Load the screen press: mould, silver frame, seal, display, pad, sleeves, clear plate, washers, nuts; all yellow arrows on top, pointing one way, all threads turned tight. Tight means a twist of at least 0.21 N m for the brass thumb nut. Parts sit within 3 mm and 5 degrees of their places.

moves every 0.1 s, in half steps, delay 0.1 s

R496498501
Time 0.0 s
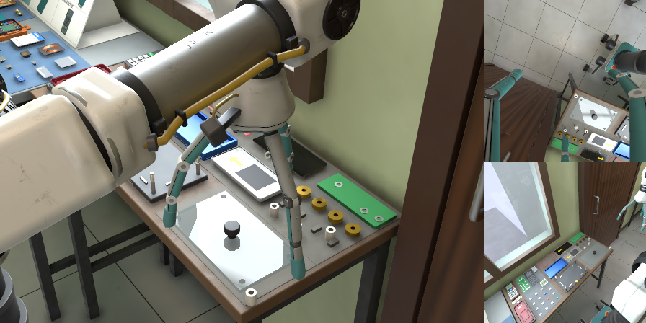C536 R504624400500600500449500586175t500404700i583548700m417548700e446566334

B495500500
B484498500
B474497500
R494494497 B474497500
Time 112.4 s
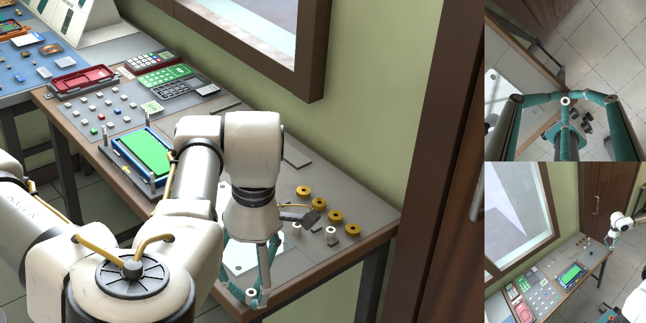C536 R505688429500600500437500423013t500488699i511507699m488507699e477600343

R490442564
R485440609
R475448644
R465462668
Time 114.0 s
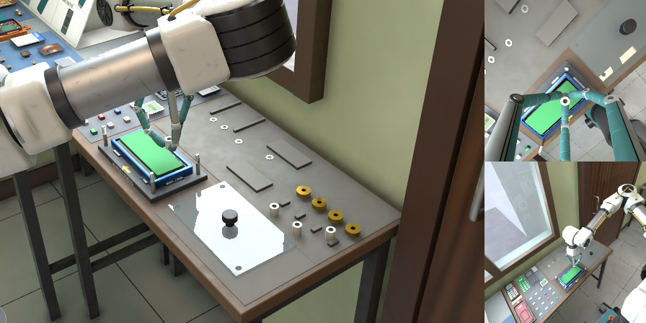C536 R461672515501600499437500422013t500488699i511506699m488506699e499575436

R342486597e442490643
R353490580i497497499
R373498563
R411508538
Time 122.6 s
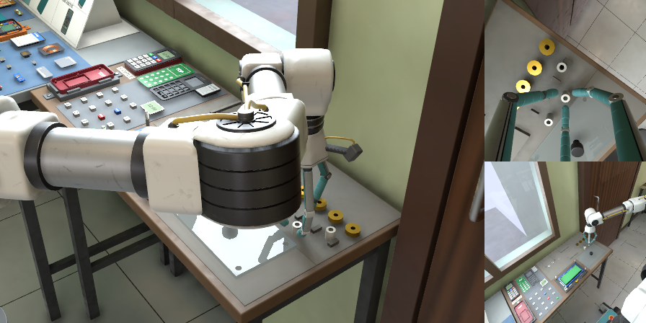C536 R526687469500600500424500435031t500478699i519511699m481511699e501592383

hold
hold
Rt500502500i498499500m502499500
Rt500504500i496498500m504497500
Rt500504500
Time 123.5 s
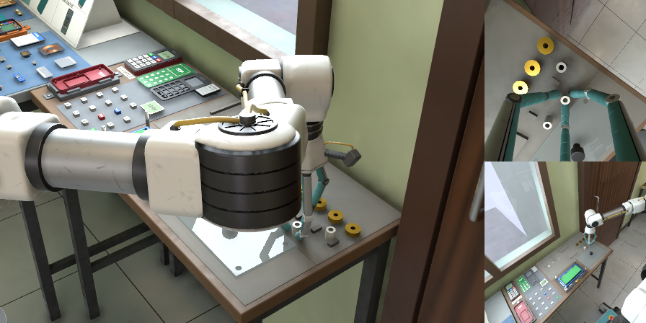C536 R526689469500600500424500435017t500485699i513508699m488507699e501592383

Rt500504500i496497500m504498500
Rt500502499i498498499m502498499
Rt500503499i495497498m505497498
hold
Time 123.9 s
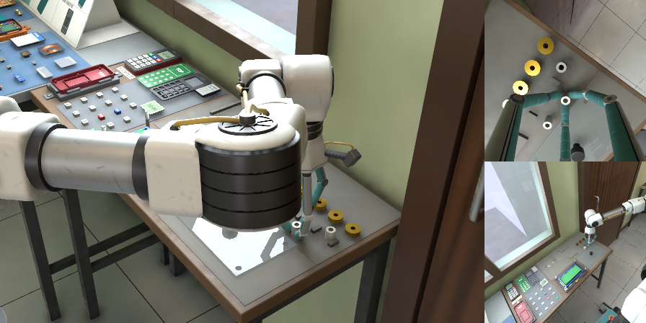C536 R526688469500600500424500435014t500487699i512507700m489506700e501592383

hold
R496490501t500503499
R492478506
R472462520500504500500
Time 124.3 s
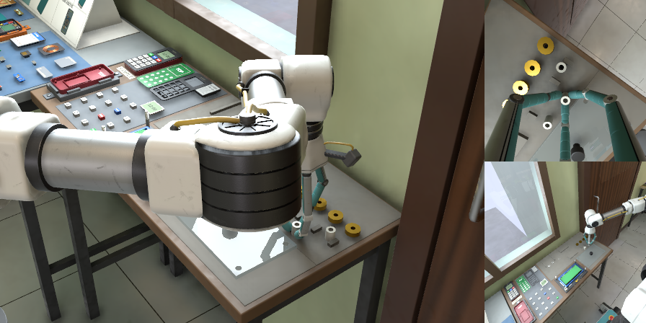C536 R526688469500600500424500435013t500487699i511507699m489506699e501592383

R446450534500508500500
R411450555500514500500e504472530
R381454568500518500500e507468549
R360460573500522500500e509468557
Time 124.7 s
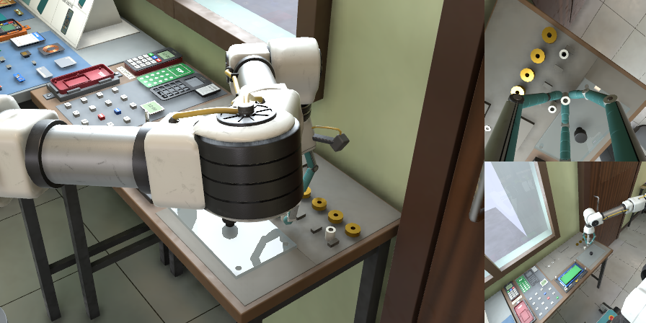C536 R517681475500600500421500439013t500487699i511507699m489506699e502588387

R347464571500522500500e507466566
R343466564500522500500
R339464557500522500500
R335466547500524503500
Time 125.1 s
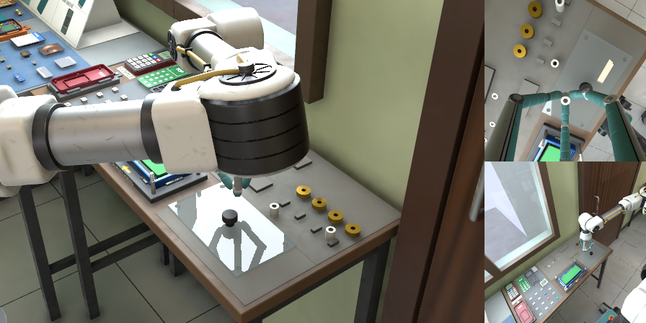C536 R493675486501600500414501449013t500487699i511507699m489506699e503582399

R337468539500524503500
R353474529500520503500e495466571
R376484517499516501500e493468564
R417498510500512500500
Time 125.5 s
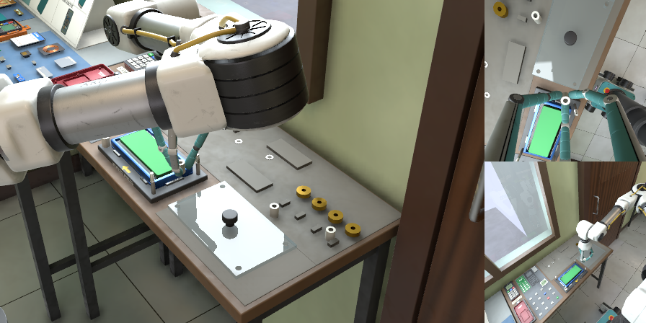C536 R468671492501600500409501459013t500487699i511507699m489506699e502576412

R449506506
R476510501
R489506500500502503500
R496502501
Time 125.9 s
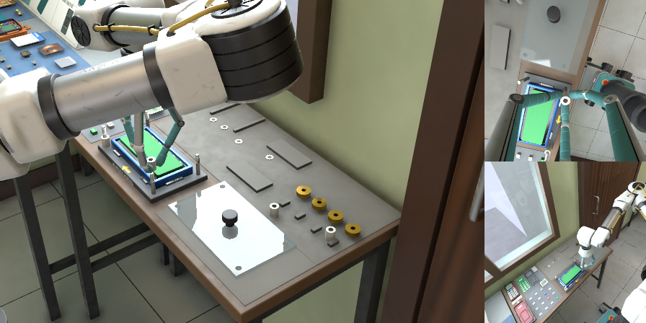C536 R460672493501600500407501463013t500487699i511507699m489506699e502575416

hold
hold
hold
hold
hold
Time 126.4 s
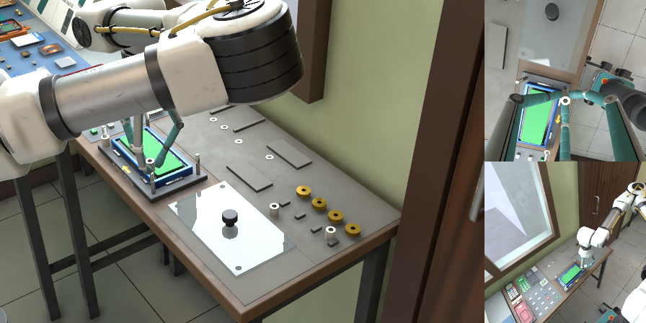C536 R460672493500600500407500464013t500487699i511507699m489506699e502576415

R499500501
hold
hold
R497498500
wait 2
R499502501
R499506501
R499510501
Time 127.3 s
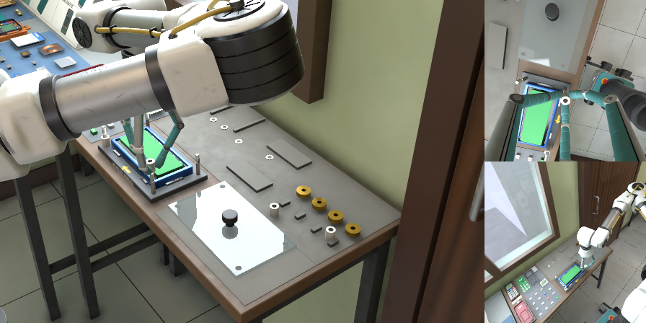C536 R460672493500600500407500464013t500487699i511507699m489506699e502576416

R499510501
R499510501i495497498m505499498
R499508501
hold
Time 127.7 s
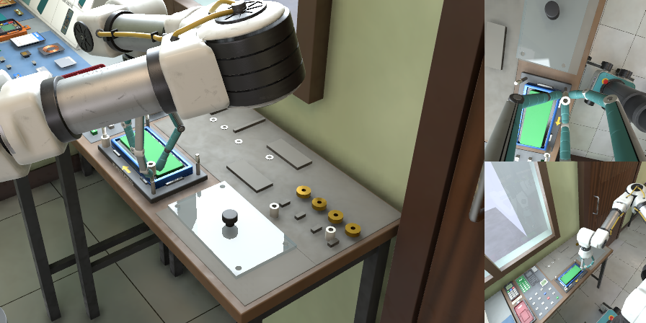C536 R460674493500600500407500463013t500487699i511507699m489507699e503577416

hold
hold
hold
R497516500
R497534500
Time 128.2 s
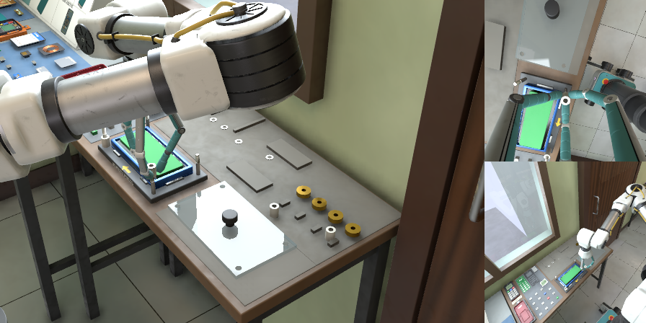C536 R460675493500600500407500464013t500487699i511507699m490507699e503578416

R497548500
R497548500501500499500
R497540500i495498498m504497499
R497530500t500502499i496498498m503498499
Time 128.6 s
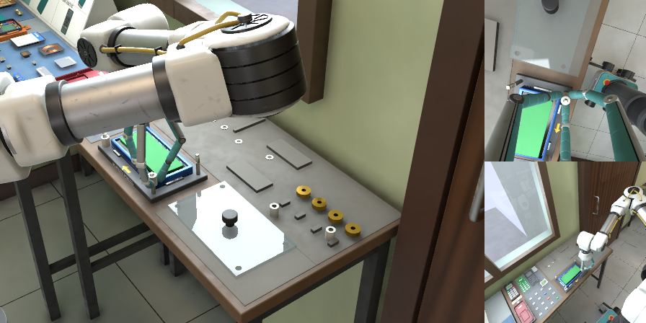C536 R460682493500600500407500464013t500487699i511507699m490507699e504583418

R499518501t500501500i499499500m501499500
R499510501t500499500i501500500m500501500
Rt500499500i501501500m499501500
Rt500498500i502501500m498501500
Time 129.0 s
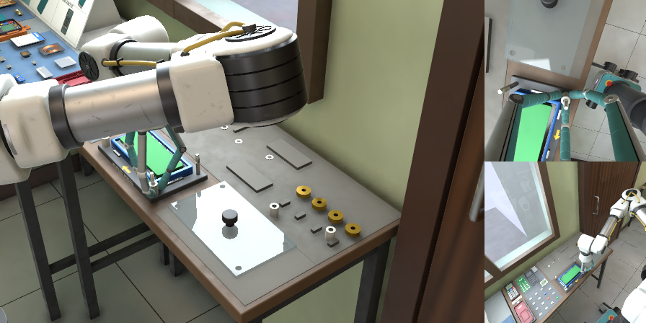C536 R461686493500600500407500463015t500486699i513507700m489507700e504585418

Rt500497500i502501500m498501500
Rt500496500i503502500m497502500
Rm497502500
Rt500498500
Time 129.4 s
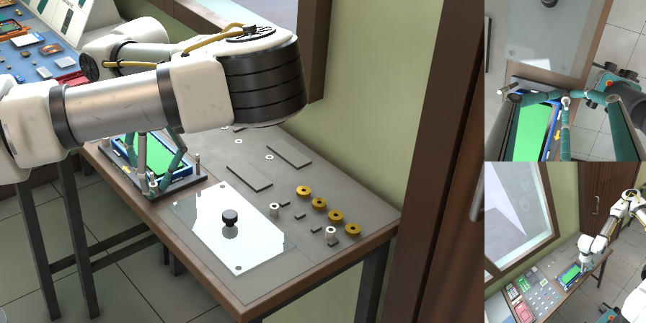C536 R461686493500600500407500463022t500482699i515509699m486509699e504585418

Ri501500500
Rm499500500
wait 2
R496488501
R497476500e496480493
R497450500
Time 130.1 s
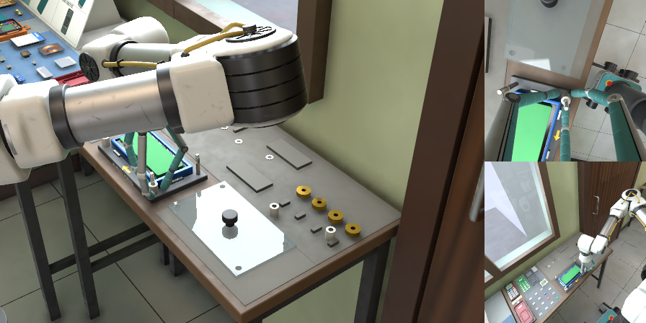C536 R461685493500600500407500463025t500481699i516509699m484510700e504584418

R503430500t500497500i502501500m498501500
R525432500499496499500
R554450497500494497500t500498500m498501500
R590480491500492497500
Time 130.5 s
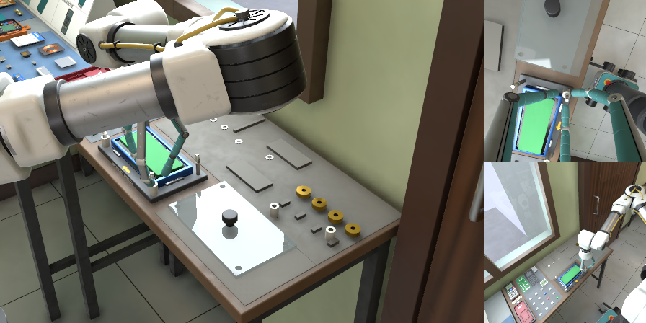C536 R463676493501600500407501463029t500479699i518510699m482511700e503578414

R623502487503490497500e501516425
R641516480503488494500
R651522473504488493500
R651524464504488493500
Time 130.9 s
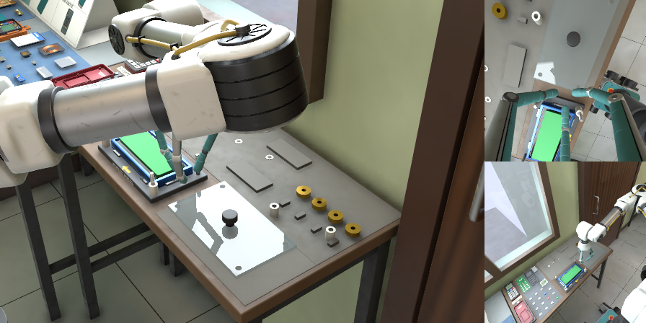C536 R482676491502600502410503457030t500478699i518510700m482511700e503581402

R650524457504488493500
R638522454501488493500
R620518456501490493500e493520448
R585514466501492493500
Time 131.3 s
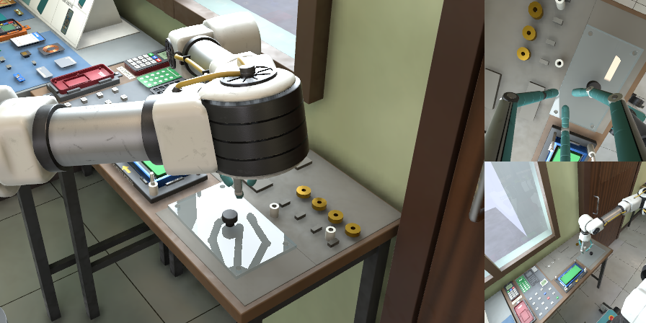C536 R506680485505600504413506452030t500478699i518510700m482511700e503586392

R552508479501494496500
R525504489
R510500496
hold
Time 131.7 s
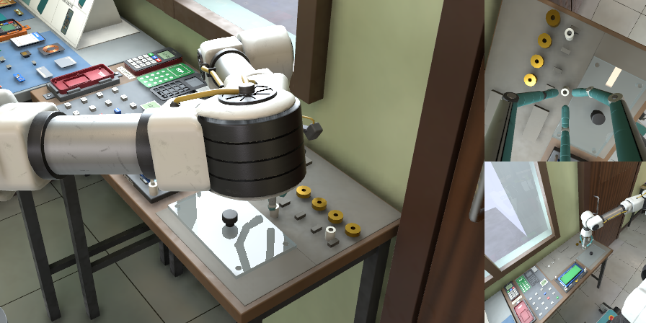C536 R515682481506600505414508449030t500478699i518510700m482511700e502587389

hold
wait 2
R499508501
R499520501
R499530501
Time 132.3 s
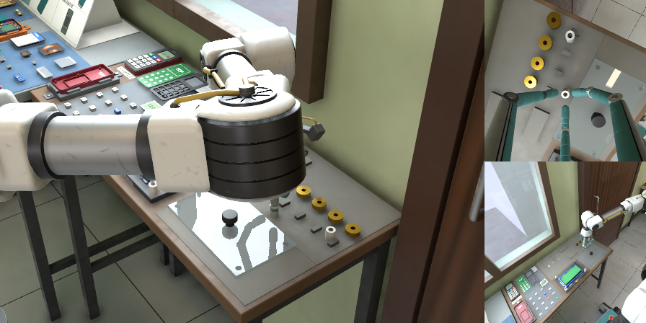C536 R516683481506600505414508449030t500478699i518510700m482511700e502588389

R499532501
R499526501
R499520501
hold
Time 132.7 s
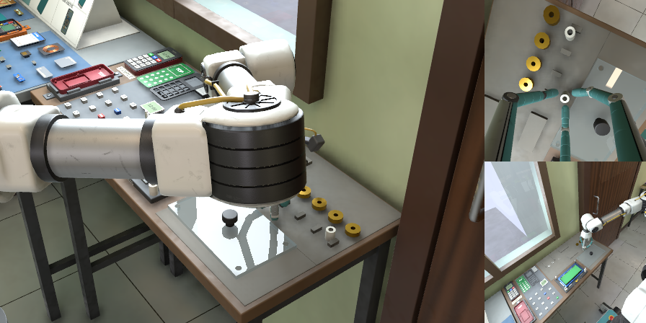C536 R516688481506600505414508449030t500478699i518510700m482511700e503590390

hold
hold
Rt500502500i498499500m503498500
Rt500505500i496498500m504497500
Ri496498500m504497500
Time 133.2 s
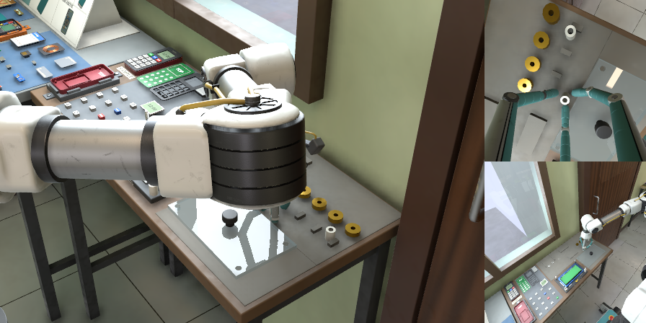C536 R516688481506600505414508449025t500481699i517509699m484509700e503591390

Rt500505500i496498500m505497500
Rt500505500i496497500m505498500
Ri496497500m505498500
Rt500505500i496497500m505497500
